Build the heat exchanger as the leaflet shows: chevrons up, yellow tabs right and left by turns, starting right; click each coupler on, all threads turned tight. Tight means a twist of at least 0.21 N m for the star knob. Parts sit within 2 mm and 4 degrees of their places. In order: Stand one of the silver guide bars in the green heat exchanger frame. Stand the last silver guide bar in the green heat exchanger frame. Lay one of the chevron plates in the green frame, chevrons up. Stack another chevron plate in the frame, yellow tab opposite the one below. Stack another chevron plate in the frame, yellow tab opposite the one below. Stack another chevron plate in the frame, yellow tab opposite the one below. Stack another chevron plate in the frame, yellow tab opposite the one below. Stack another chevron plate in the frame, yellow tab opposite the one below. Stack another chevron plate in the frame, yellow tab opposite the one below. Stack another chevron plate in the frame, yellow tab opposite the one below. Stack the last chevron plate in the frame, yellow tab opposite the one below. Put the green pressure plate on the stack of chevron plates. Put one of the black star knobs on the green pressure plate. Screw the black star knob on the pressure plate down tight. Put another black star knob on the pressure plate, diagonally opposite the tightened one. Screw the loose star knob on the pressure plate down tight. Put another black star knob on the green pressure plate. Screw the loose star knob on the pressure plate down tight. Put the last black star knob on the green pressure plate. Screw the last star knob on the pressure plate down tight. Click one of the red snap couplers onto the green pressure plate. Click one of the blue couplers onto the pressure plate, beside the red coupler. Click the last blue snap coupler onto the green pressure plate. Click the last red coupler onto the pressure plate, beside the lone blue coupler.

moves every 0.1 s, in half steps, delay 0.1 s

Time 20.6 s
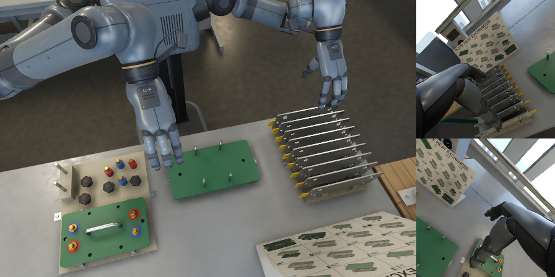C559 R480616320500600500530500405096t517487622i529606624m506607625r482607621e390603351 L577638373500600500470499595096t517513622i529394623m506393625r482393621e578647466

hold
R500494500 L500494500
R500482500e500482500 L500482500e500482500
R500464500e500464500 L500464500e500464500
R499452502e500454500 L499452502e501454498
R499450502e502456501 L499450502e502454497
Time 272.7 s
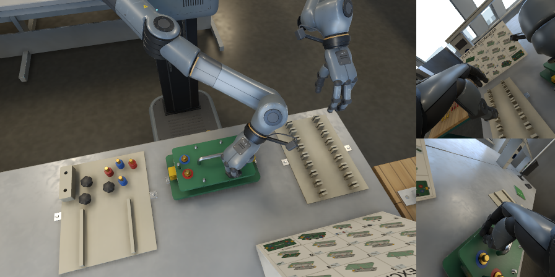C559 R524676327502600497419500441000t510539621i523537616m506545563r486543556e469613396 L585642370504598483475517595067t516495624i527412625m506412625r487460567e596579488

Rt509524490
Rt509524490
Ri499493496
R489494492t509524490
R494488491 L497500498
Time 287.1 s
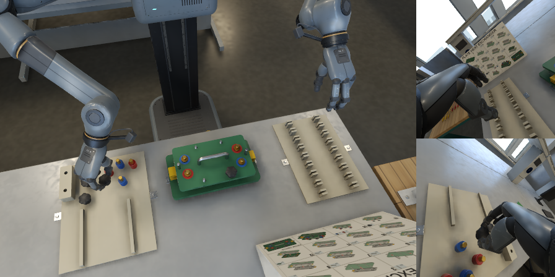C559 R426677322500600500453500412013t515525623i525565625m506544564r487542557e372593395 L585641370504598483475518595067t516495624i527412625m506412625r487460567e596579488

R567434527502470501500
R588460536502452501500
R597480540500442500500
R599488541500438500500
R601492542501436498500
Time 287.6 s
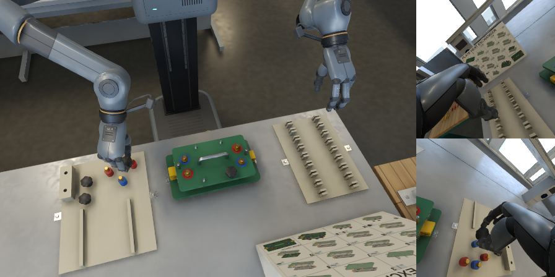C559 R447664330499600500490500401013t515525623i525565625m506544564r487542557e372587396 L585641370504598483475518595067t516495624i527412625m506412625r487460567e596579488

R601494542501436498500e520496483
R599496541501438498500e526496479
R601498542501438498500e534500475
R600500540501438498500e537502473
R597504540501442498500t505516496m500501499r500501499e544504471
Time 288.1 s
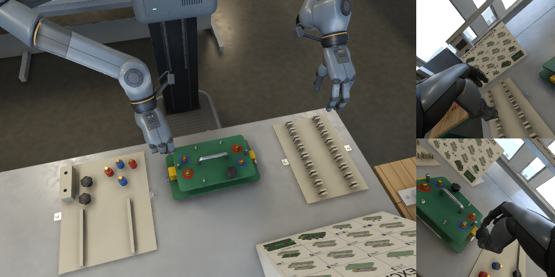C559 R474663341499600500547500412013t516525623i525565625m506544564r487542557e379587390 L585642370504598483475518595067t516495624i527412625m506412625r487460567e596579488

R584514535501458498500e550510470
R569524529500474497500
R544524518498488499500
R523518510
R509508504
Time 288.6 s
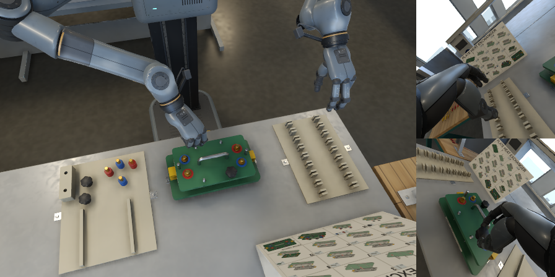C559 R492668349499600500570500428014t517525623i525565625m506545563r486543556e390590383 L585642370504598483475518595067t516495624i527412625m506412625r487460567e596579488

hold
hold
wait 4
R499500502
R500506503
R499510504
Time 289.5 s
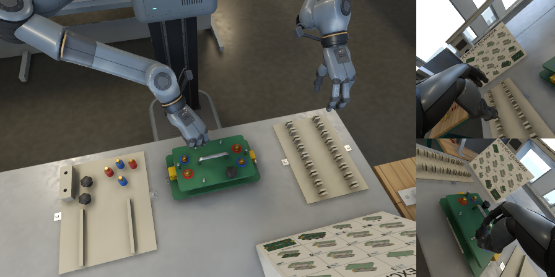C559 R493668349500600500569500428014t517525623i525565625m506545563r486543556e391591383 L585641370504598483475518595067t516495624i527412625m506412625r487460567e596579488

R500510507
R499510504
R500510503
R500512500
R500512500
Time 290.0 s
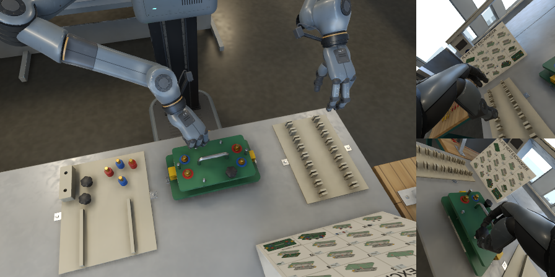C559 R493671350500600500569500428014t517525623i525565625m506545563r486543556e391593382 L585641370504598483475518595067t516495624i527412625m506412625r487460567e596579488

R500512500
R498510499
R498510499
R500510500
R500508500
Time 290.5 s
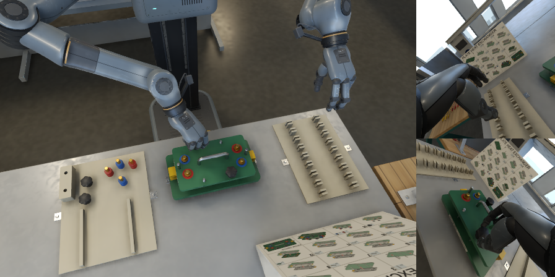C559 R493674350500600500569500428014t517525623i525565625m506545563r486543556e391595382 L585641370504598483475518595067t516495624i527412625m506412625r487460567e596579488

Rt502516496i499485495
hold
hold
R500500500
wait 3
R500500500
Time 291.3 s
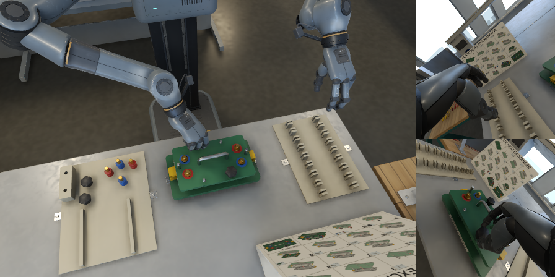C559 R493675350500600500569500428014t516524623i525565625m506545563r486543556e391596382 L585641370504598483475518595067t516495624i527412625m506412625r487460567e596579488

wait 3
Rt503514497i499487496
R500502500t501506499i499495499
R500504500t500499500i500501500
Rt500499500i500501500
Rt500498500i500502500
Rt500498500i500502500
R500502500t500496500i500505500m500500501r500500501
Rt501494500i501508500m500499505r500499505
Rt501496500m500500506
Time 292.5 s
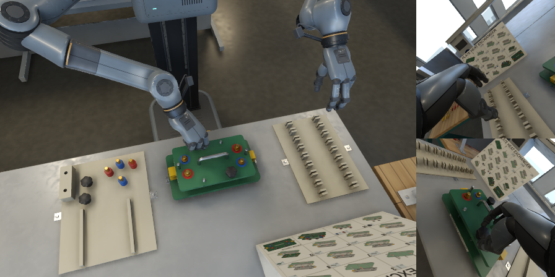C559 R493675350500600500569500428020t516521624i526569625m506545563r486543556e391596382 L585642370504598483475518595067t516495624i527412625m506412625r487460567e596579488

Rm500500506r500499505
Rm500500506r500499505
Rm500499505r500499505
Rr500499504
Rm500500502
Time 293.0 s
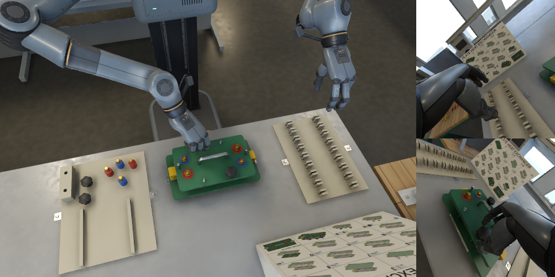C559 R493675350500600500569500428026t517517623i526576625m506544573r487541565e392596382 L585641370504598483475518595067t516495624i527412625m506412625r487460567e596579488

R497498500m500500501
R485496506
R472494514
R458496506
R450500493
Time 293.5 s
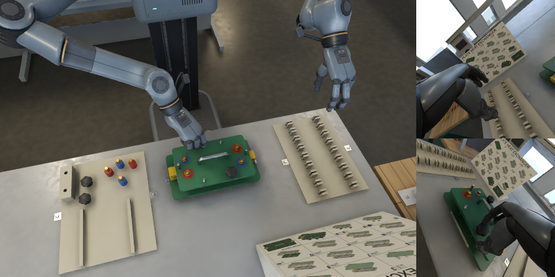C559 R489674352500600500570500428029t517517623i527581625m506544575r487540567e389595383 L585642370504598483475518595067t516495624i527412625m506412625r487460567e596579488

R449502495i499491499
R458502509503498500500i499487499
R479500524i499489499
R502500534i499492499
R522500534i500498500
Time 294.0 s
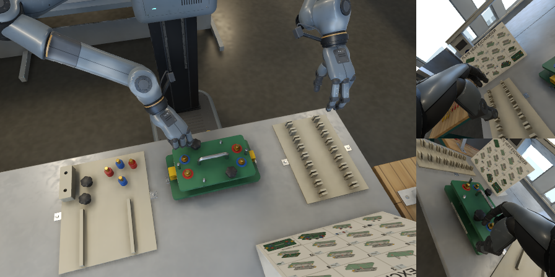C559 R480674354500600500570500429025t517517623i526573624m506544575r487540567e380594388 L585641370504598483475518595067t516495624i527412625m506412625r487460567e596579488

R539500531i500503500e529508484
R548500523500500500500i501507501e535506476
R550500510i501510501
R539502491i501509501
R522502477
